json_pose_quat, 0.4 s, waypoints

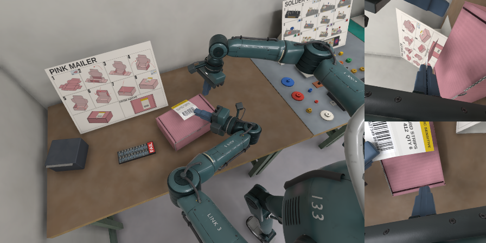R 578 -160 937, 4 18 -98, 98 -19 1, 0. L 527 -60 944, 96 24 -13, -14 2 -99, 0. Base. Camera 232 261 1572, 41 -34 -85, -69 -72 -5
{"right": {"position": [0.578, -0.160, 0.937], "rotation": [0.055, -0.767, -0.635, -0.073], "gripper": 0.000}, "left": {"position": [0.527, -0.060, 0.944], "rotation": [0.531, -0.578, 0.480, -0.392], "gripper": 0.000}, "base": [0.000, 0.000, 0.000]}

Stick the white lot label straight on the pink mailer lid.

{"left": {"position": [0.523, -0.089, 0.944], "rotation": [0.536, -0.585, 0.472, -0.385]}}
